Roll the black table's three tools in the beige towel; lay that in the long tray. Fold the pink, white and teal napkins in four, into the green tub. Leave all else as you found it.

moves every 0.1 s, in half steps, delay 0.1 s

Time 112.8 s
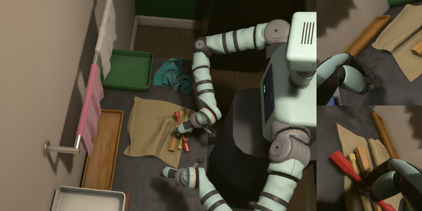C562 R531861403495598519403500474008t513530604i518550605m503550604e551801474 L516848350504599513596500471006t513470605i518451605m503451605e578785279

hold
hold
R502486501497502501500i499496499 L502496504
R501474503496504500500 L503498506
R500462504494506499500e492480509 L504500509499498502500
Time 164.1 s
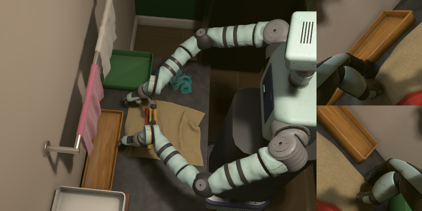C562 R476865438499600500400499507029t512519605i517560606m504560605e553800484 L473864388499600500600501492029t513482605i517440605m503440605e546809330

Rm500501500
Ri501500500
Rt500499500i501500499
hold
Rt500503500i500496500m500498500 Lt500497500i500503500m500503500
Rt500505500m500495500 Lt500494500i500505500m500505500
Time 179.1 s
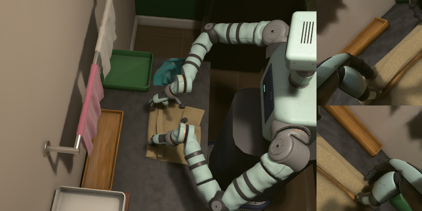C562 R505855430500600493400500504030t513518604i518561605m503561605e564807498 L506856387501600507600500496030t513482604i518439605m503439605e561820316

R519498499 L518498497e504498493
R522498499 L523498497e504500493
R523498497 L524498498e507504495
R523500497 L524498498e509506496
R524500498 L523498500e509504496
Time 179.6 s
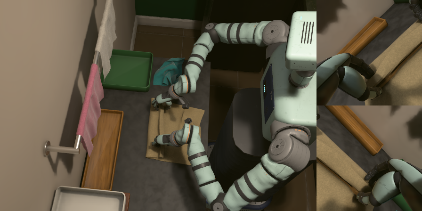C562 R510855429500600493400500504030t513518604i518561605m503561605e566809500 L510856387500600507600500496030t513482604i518439605m503439605e563820314

R524504498 L523500500
R522504499 L522500499
R522506499 L520502498
R520508498 L520506498
R520508498 L518508497
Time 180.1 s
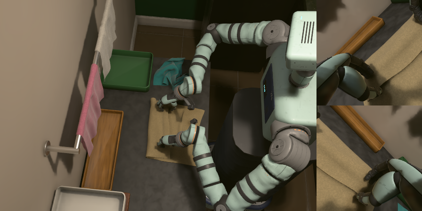C562 R515857429500600493400500504030t513518604i518561605m503561605e568811501 L516857386500600507600500496030t513482604i518439605m503439605e566822313

R517508498 L515508497
R513510498 L512508500
R510508499 L509508501
R507504500 L507504500
L504500500
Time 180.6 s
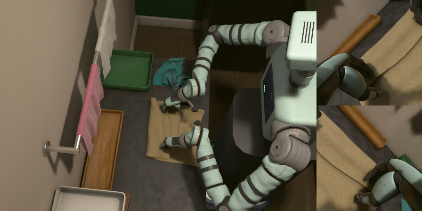C562 R519860429500600493400500504030t513518604i518561605m503561605e570813501 L519860386500600507600500496030t513482604i518439605m503439605e568823312

R504498500
hold
hold
R507488500e495494501 L508488498500498500500
R517480498501502498500e495494504 L516478496
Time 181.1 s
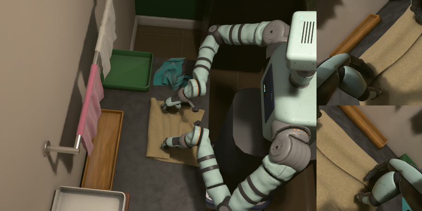C562 R520860429500600493400500504030t513518604i518561605m503561605e570813501 L520860386501600507600500496030t513482604i518439605m503439605e569824312

R530478497499504497500 L526476495499498497500
R540478496500506496500 L535478492499496495500
R545484494503508495500 L541486489499496495500
R549492492502510497500 L544492489498496496500e516506493
R549496492502508497500 L544494489498496496500
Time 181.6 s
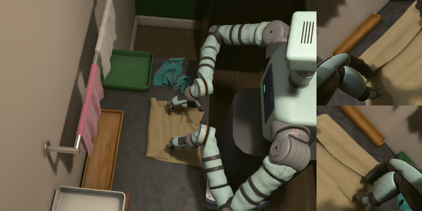C562 R528856428502600493400503508030t513518604i518561605m503561605e571815501 L527856384503600507600497499030t513482604i518439605m503439605e572825311

R546494492503508495500 L544496489498496496500
R549496492503510495500e510520483 L541496489496496495500
R549498492502510497500 L541498489496496495500
R549506492503508499500 L543504490497496501500
R546512492503508502500 L542510492497496505500
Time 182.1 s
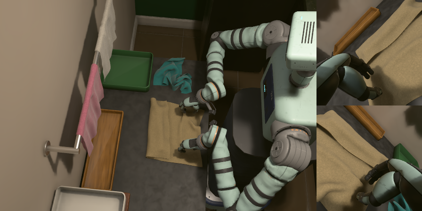C562 R541855426505600495402506517030t513518604i518561605m503561605e575821497 L539855381506600504600493503030t513482604i518439605m503439605e578828309

R541514494504508505500 L535516492497496505500
R533518496504508505500 L526518495498496503500
R523516497 L521516496498498503500
R515510497502502501500e505508496 L513510498
R510504499 L507504500e499498497
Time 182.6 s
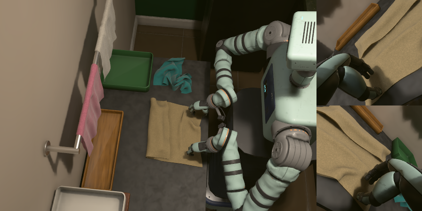C562 R550860424502600497403503524030t513518604i518561605m503561605e582828493 L547860379502600502600498506030t513482604i518439605m503439605e585831308

Le497498498
hold
hold
R503502499499500502500 L502502501499500502500
R502506501501500503500 L503506499
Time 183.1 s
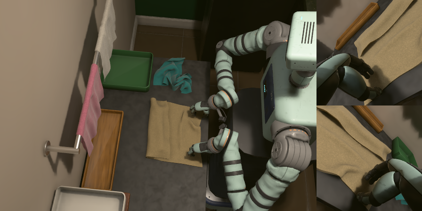C562 R551861424502600498403502524030t513518604i518561605m503561605e582829493 L548860379502600502600498506030t513482604i518439605m503439605e585831307

R502510501502500504500 L503512499500500504500
R503514499501500505500 L502514501501500505500
R504514500500500504500 L503514502500500504500
R503512502500500504500 L503512499500500504500
R503508502 L503508499
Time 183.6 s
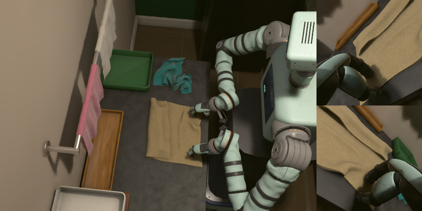C562 R552864424498600498403499524030t513518604i518561605m503561605e582829493 L548864379498600502600502506030t513482604i518439605m503439605e586831307

R503506499501502503500 L502504501501500503500
hold
hold
hold
Rt500504500i500495500m500496500 Lt500495500i500504500m500504500
hold
